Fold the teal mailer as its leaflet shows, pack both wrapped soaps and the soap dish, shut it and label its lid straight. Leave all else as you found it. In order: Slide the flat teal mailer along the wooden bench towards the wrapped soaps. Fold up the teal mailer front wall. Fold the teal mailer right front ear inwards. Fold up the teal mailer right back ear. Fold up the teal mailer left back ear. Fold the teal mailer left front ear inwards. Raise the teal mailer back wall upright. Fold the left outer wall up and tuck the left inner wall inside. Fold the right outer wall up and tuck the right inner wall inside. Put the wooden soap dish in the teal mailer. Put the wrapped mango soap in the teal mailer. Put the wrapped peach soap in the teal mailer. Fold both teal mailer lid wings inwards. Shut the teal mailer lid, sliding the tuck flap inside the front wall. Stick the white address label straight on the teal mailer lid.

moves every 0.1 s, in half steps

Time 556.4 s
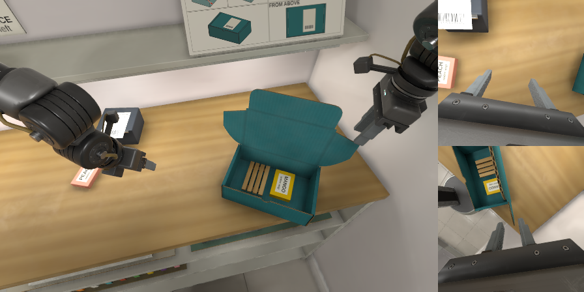C552 R577595330485599505536501593031e581518262 L440627336511591541597499476079e386533328

L385512495499496502500
L384514494502496501500
L385512495502496501500
L384514494500496500500
L385512495500494500500
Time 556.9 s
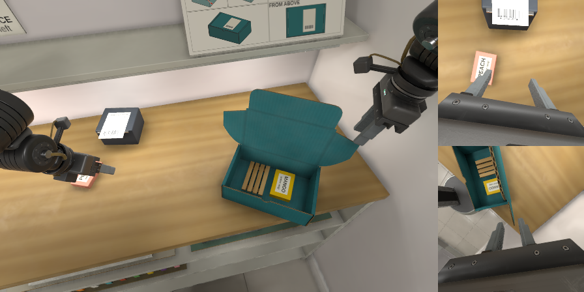C552 R577595330485599505536501593031e581518262 L411631334509591541598500479079e349546311

L407510495
L437506496
L470504499
L490500500
hold
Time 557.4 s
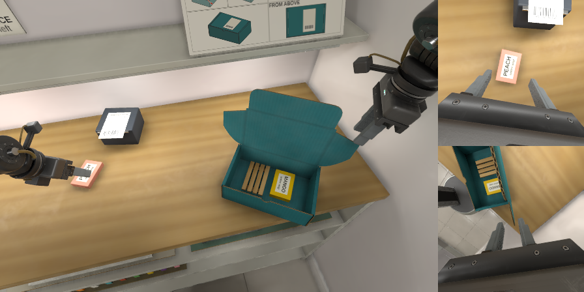C552 R577595330485599505536501593031e581518262 L397632334508590542598500481079e333556295

L500500500
hold
L499510504
L498526513
L497546522
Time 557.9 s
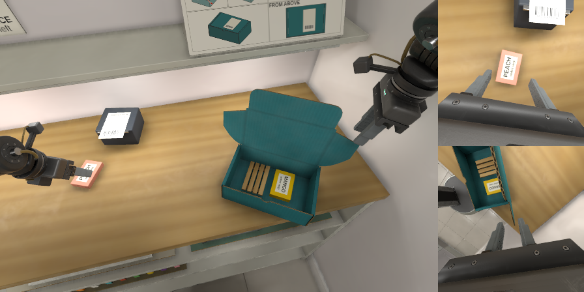C552 R577595330485599505536500593031e581518262 L397634335508590542598500481079e333556295

L499564530
L500564529e508522513
L499552523e507520512
L500530514500500500500e503512509
L501512506e502504504
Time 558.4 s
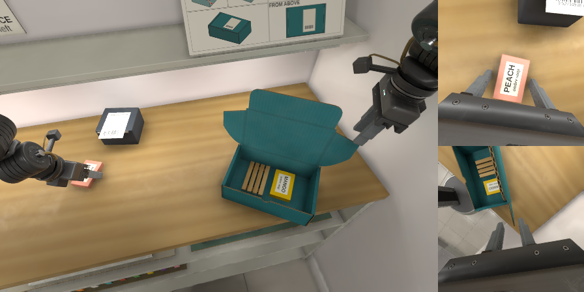C552 R577595330485599505536501593031e581519262 L396648341508591541598500482079e335560298

Le500502500
hold
L500500500500500500474
hold
hold
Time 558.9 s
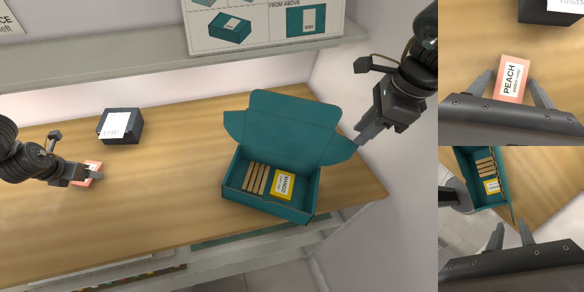C552 R577595330485599505536501593031e581518262 L396648341508591541598500482076e336561298

hold
hold
hold
L501486498
L500462493500500500494
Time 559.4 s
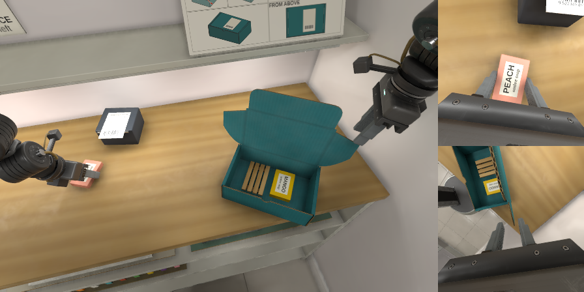C552 R577595330485599505536501593031e581518262 L396646341508591541598500481057e335561298

L504442491
L511434488
L529442493
L550456498500502500500
L574472502500504500500
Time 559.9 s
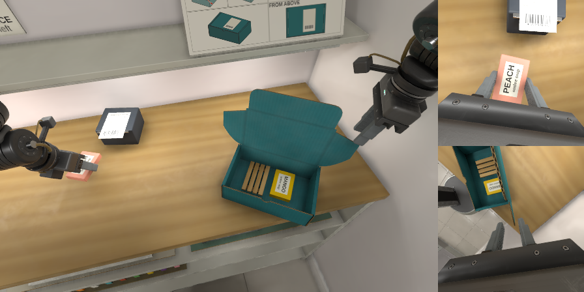C552 R577595330485599505536500593031e581518262 L403633339508591541598500481057e338555301

L595480506500506500500e590454588
L606484507500506500500e615452595
L611484508500508500500e621456585
L612486506500508500500e622464573
L611486508500506500500e623464561
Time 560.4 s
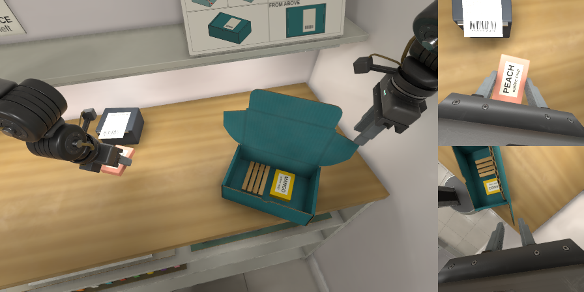C552 R577595330485599505536501593031e581518262 L430629341510591541597500475057e365545322

L612486506500506500500e626452549
L611484508500506500500e625452536
L611484508501508498500e616466525
L611484508501508498500e609478518
L611486508
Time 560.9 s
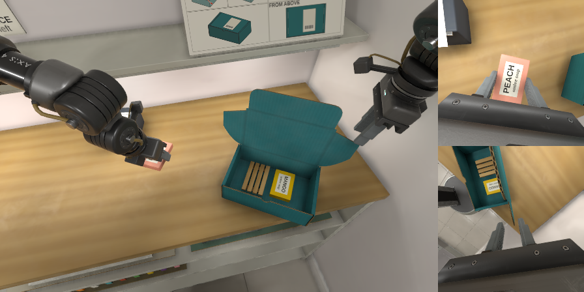C552 R577595330485599505536501593031e581518262 L458626343513591540595500470057e396535331

L608484508500506500500
L609484506500506500500
L611484508500508500500
L598488506501506498500
L575490503e563494492
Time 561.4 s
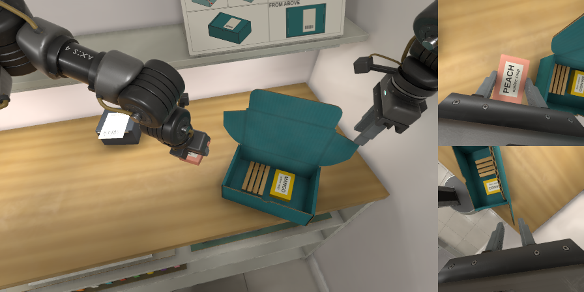C552 R577595330485599505536501593031e581518262 L484623345514591540594500465057e420534332

L544492503501502498500e539492493
L518494502
hold
hold
L498500499
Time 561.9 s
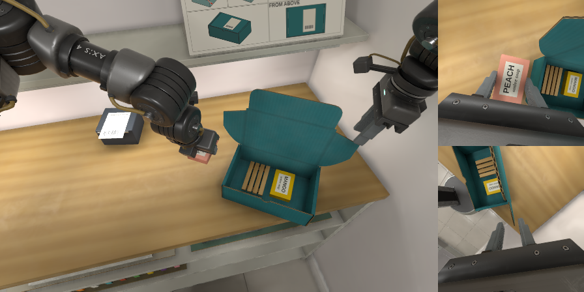C552 R577595330485599505536501593031e581518262 L488622345515590540593500464057e425533331

L504500498
L524498492
L549498485
L577498475
L596498469
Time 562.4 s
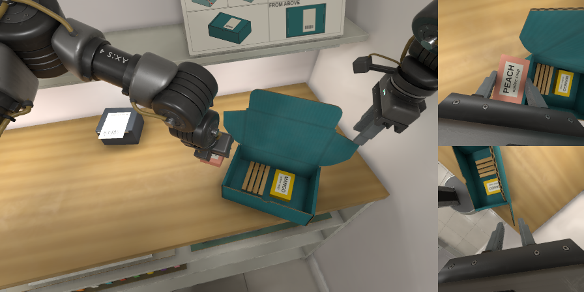C552 R577595330485599505536501593031e581518262 L499622341515591540593500465057e434533329

L605498467
L605500467
L593502469e589506461
L580506475
L556518485
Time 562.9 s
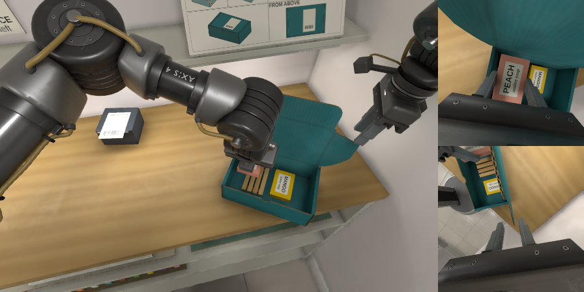C552 R577595330485599505536501593031e581518262 L523623334515591540594500465057e457535321

L536534493
L518560502
L509582508
L503578509
L503560507
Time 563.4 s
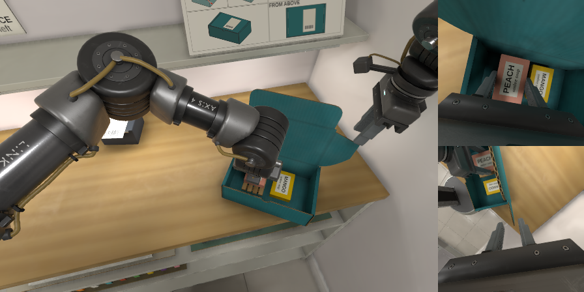C552 R577595330485599505536501593031e581518262 L527640335515591540594500465057e464547320

L501538503
L498526499500500500512
L498512499
hold
hold
L498496499
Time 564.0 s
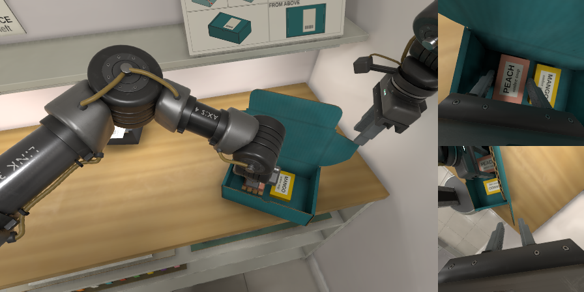C552 R577595330485599505536501593031e581518262 L527644335515591540593500465069e465552320

L496474495
L495446489
L491420484e488438497
L487406484500504500461e481428497
L476408493498522503500e457424507
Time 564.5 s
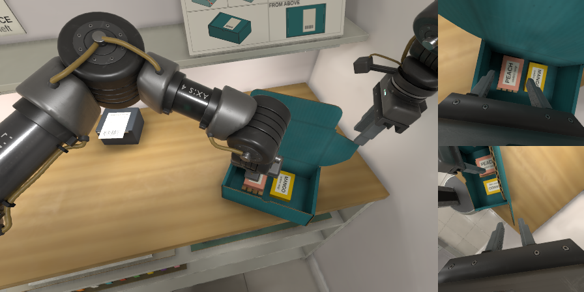C552 R577595330485599505536501593031e581518262 L525628332516590539593500462060e462541320

L463422504496540509500
L451432515495558511500
L445438521494568513500
L440438524494572513500
L441440523493572514500
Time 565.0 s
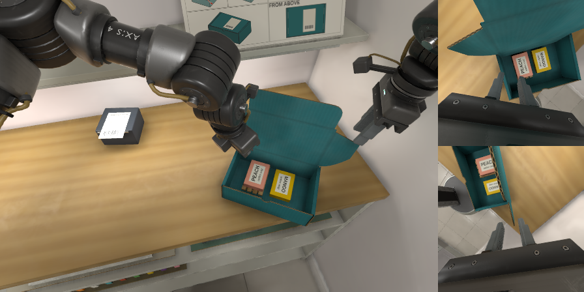C552 R577595330485599505536501593031e581518262 L512611337524594525560506420030e440527325

L444442525493572514500
L451444530494574513500
L464452539494572513500
L478458550494572513500
L502470562493572514500e549478478
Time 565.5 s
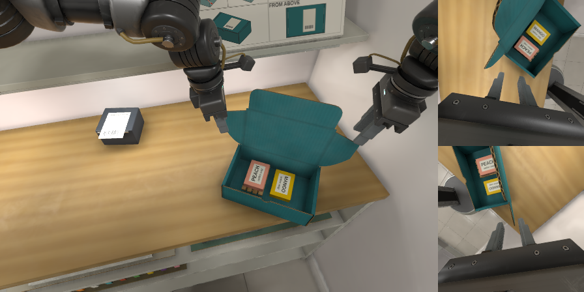C552 R576595330485599505536500593031e581518262 L502598347522597504501504400030e427519325

L516476569494570513500
L522482561498558511500
L516486544498542506500
L508492524499522504500
hold
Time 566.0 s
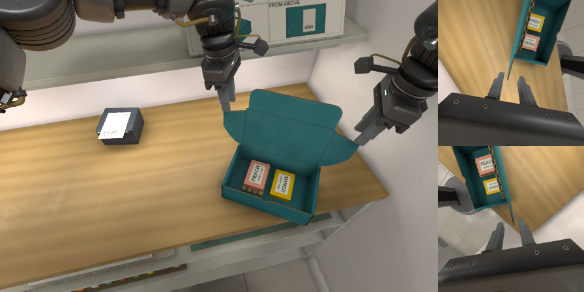C552 R577595330485599505536501593031e581518262 L506595358514599494464500407030e446518319

hold
hold
hold
R497526501500500500495 L504524498500500500496
R493550503 L508548496
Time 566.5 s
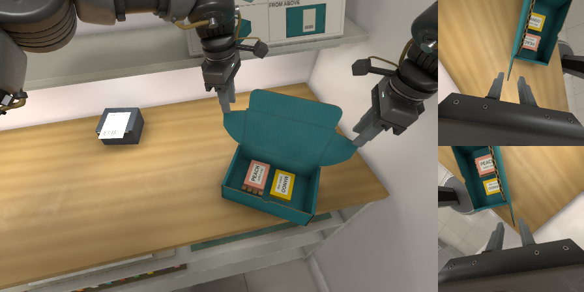C552 R576598330485599505536501593030e581519262 L506598358514599494464500407030e446519319

R493562503503500499500 L508560496501500498500
R495550504503500499474 L508550498
R496528502 L504528498501500498474
R497510501
R498502499 L498500499
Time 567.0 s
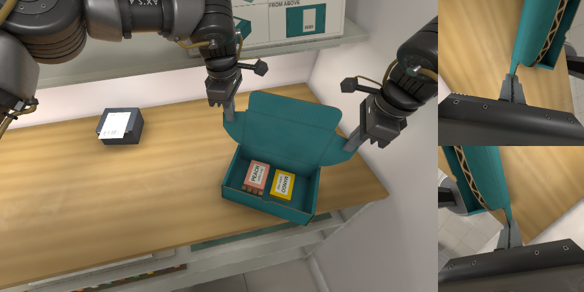C552 R575606331485599506536499593002e584525263 L507606357515599495464501407002e446524322

R498502499500504500500 L498500499500498500500
R496502495500520500500 L496500495499482502500
R492502490500538500500 L493500488499464502500
R484502484500556500500 L492500483500444500500
R479502481500568500500 L491500477500432500500
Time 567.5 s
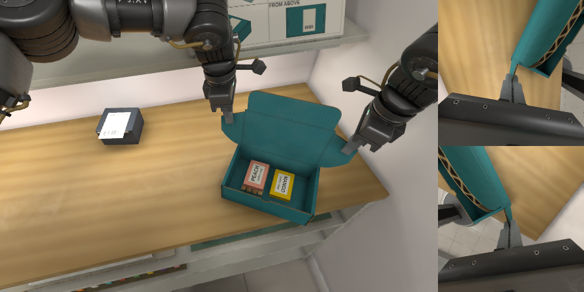C552 R573606328488599510561499579001e588525260 L506606355516599500492501400001e441524324

R474502482500576500500 L492500476498424499500
R471502485500580500500 L498500474497420501500
R470502487500580500500 L502500475497420501500
R467502488499582502500 L504500476497420501500
R466502494499580502500e482494512 L507500478497420501500
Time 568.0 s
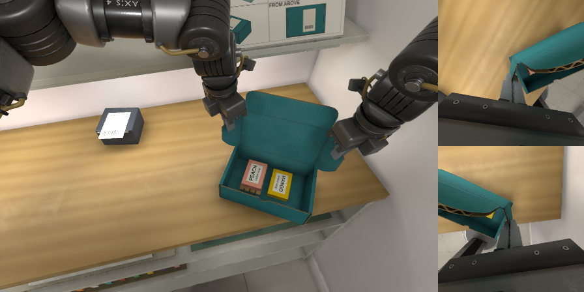C552 R566606325496599516597500522002e593527258 L506606349513599510556501417001e438526326

R466502496500580500500e472484517 L509500480498420499500e529492486
R465504498503576499500e469484518 L511502481501422498500e531484482
R466506496506572499500e471482514 L509504480505428496500e528478480
R469510489517558497500e485486504 L507508476514440490500e512486489
R474514482526544494500 L500514471525456485500e501492496
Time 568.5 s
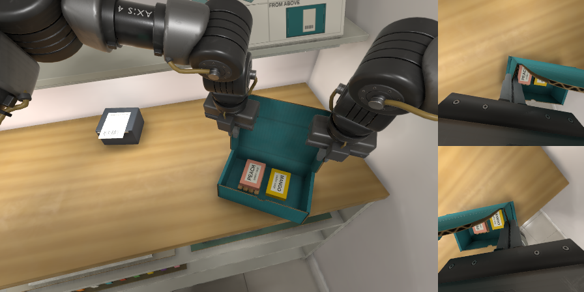C552 R558607324509597524593500464001e587523261 L509607343509597524593500463001e444523322

R479524471538524487500 L492522466536476483500
R483530464546510483500 L486528464544490481500
R487536462550502480500 L485536461550498480500e532500488
R489540463551500479500e458508537 L486540464551500479500e574494463
R491540470545500480500e420498557 L488540468544500481500e601494443
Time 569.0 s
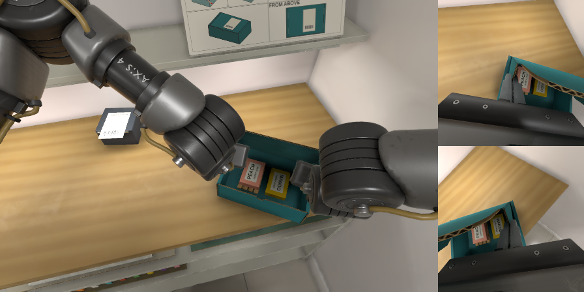C552 R554615315524576561591504459002e587526262 L506615335523575562595497469001e450522319

R491532477537500484500e392496567 L490534476536500486521e608502433
R495518489521500490500e420500547 L495520487520500492500e572506455
R497506498
hold
L498500499
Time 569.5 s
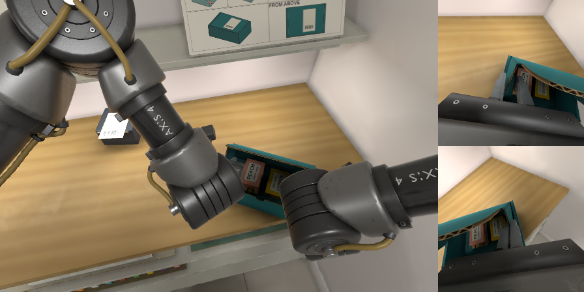C552 R553618313528566570591505459001e572525271 L505618332527565571595496468022e465523310

L495492489491500503500
L491482482482502509500
L486470474471504514500
L480464469465506515500
L464458483472506513500
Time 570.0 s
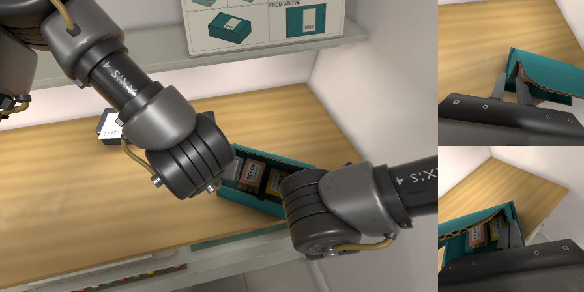C552 R553618313528566570591504459001e573525271 L501612327522580555594498466022e453515313

L447460500482506512500
L453454509484506509500
L469442506480504508500e421460499
L488426499473500511500
L501412496469500513538
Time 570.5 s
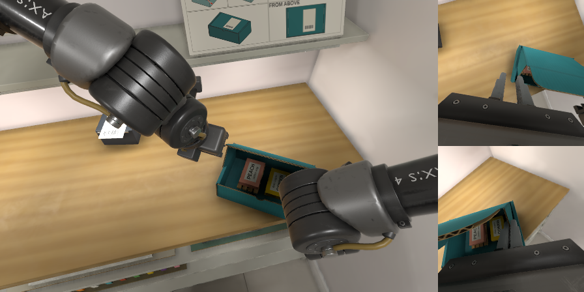C552 R553618313528566570591504459001e572525271 L493597328516591540593500464022e433505315

L509418494469500513500
L516440491473498511500
L533464486474492509500
L552484480473488508500
L577498472470482509500
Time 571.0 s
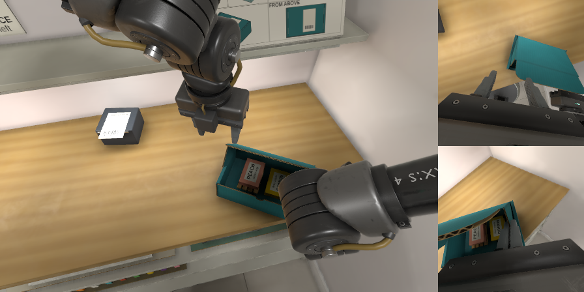C552 R553618313528566570591504459001e572525271 L501586324506598517595499469060e435501311

L592504468470480509500
L582506471476482508500
L561508478479486505500
L527522482e534516492
R499500502500502500521 L504534483e507516507
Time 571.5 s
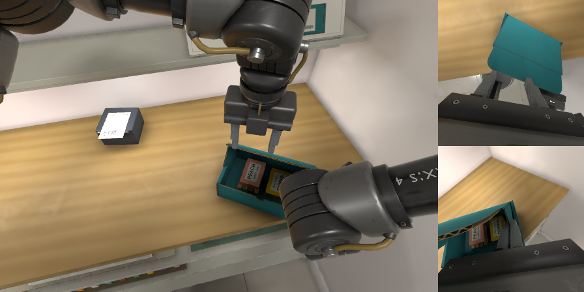C552 R554618313528566570591504459001e572525271 L516589318500600500598500480060e454507307

L493526488
hold
R500502500 L499504502
hold
R500500500
R500498500
